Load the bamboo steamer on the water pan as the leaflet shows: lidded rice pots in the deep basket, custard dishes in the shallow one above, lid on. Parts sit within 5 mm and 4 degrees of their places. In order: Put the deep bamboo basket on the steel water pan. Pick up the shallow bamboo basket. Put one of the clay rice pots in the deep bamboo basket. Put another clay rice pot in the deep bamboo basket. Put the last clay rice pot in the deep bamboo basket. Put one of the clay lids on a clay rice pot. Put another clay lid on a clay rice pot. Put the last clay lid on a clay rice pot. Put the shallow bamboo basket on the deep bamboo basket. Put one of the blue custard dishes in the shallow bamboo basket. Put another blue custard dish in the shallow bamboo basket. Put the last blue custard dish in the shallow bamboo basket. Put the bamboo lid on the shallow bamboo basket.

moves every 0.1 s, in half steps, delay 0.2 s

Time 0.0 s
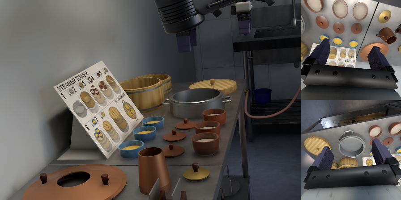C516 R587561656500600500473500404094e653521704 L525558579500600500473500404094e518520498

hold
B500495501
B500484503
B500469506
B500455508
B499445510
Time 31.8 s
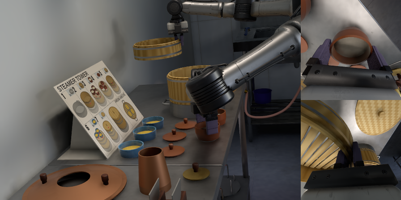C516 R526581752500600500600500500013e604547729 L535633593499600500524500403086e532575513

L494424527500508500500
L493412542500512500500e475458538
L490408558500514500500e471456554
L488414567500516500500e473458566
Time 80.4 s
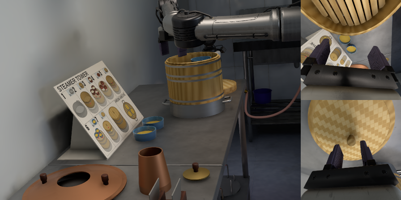C516 R561622754500600500578500438044e642564742 L512576651500600500561500421094e526542571

L444564434500506500500
L448574439500506500500
L452576444500506500500
L453580446500506500500
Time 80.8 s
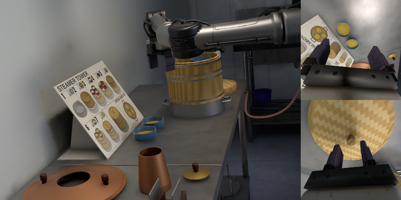C516 R561622754500600500578500438044e641564742 L500588637500600500558500418094e523550559

L453582448500506500500e499534460
L456582449500506500500e500532468
L456584449500506500500e503532470
L456586449500506500500e504538475
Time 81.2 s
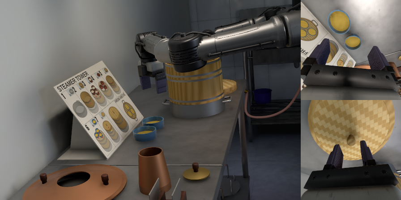C516 R561622754500600500578500438044e641564742 L490605626500600500554500416094e523557551

L456582451
L463572458501504502500
L470558466
L482534478
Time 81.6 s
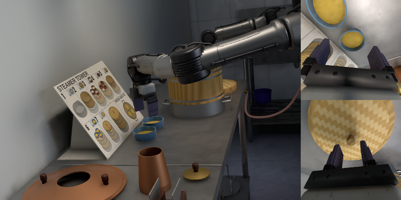C516 R561622754500600500578500438044e641564742 L481623616500600500551500414094e524565547

L493512492
hold
hold
hold
L502532499
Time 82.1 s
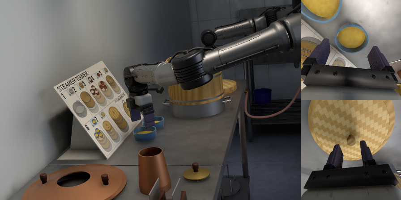C516 R561622754500600500578500438044e641564742 L479627613499600500550501414094e524567546

L502562499
L504564501
L503540501
L498518501
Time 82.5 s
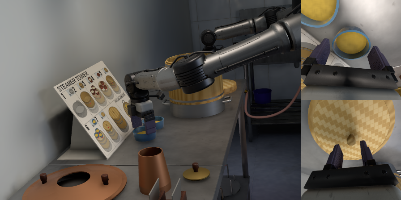C516 R562622754500600500578500438044e641564742 L479636613500600500551500414094e526572548

L497506499
hold
L502500499500500500480
L500500500
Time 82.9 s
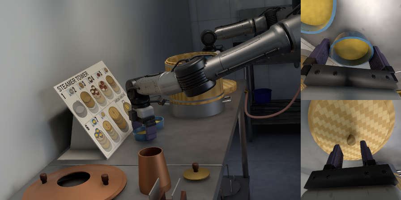C516 R561622754500600500578500438044e641564742 L479639613499600500550501414094e526574548

hold
hold
hold
hold
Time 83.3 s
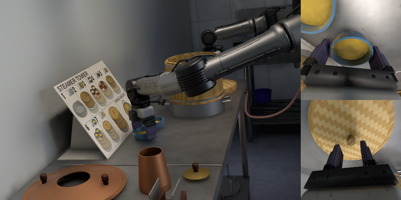C516 R561622754500600500578500438044e641564742 L479639613499600500550501414088e526574548

hold
hold
L500476500
L503448501e488468489
L505416509500504500500
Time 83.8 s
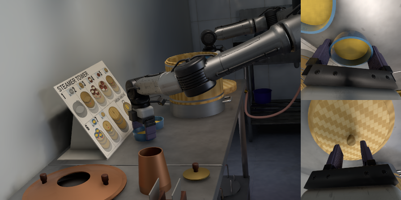C516 R562622754500600500578500438044e641564742 L479637613499600500550500414087e526573548

L508400518500508500500
L518398534499516498500
L528408548497522499500
L537412560500526500500
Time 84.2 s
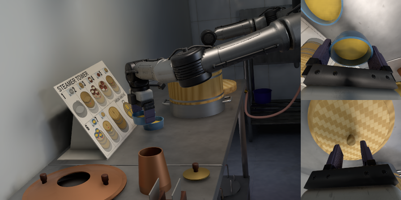C516 R561622754500600500578500438044e641564742 L481619616500600500545500411087e524563547

L538414563500526500500e496452539
L535414562500524500500
L535416562500524500500
L537416561500524500500
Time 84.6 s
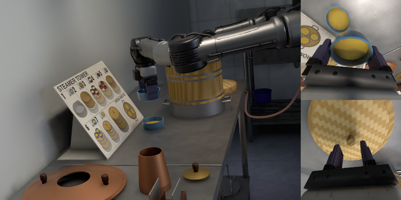C516 R561622754500600500578500438044e641564742 L489600629499600500528500404087e523554555

L538416563500526500500
L538418563500526500500
L539422567500526500500
L546436575500526500500e523456568
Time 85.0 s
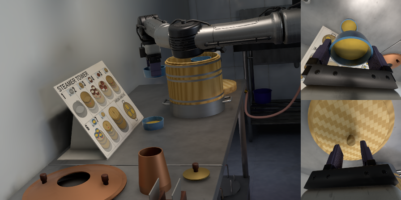C516 R561622754500600500578500438044e641564742 L497583642499600500510500400087e524545566

L550458582500526500500
L555478591500526500500
L556492593500524500500
L557498595500524500500
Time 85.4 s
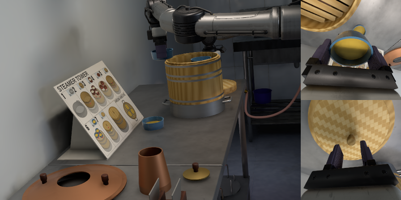C516 R561622754500600500578500438044e641563742 L507573659500600500490500400087e530539582

L554500594500524500500
L549500585500518500500
L541500567501510502500
L523498539
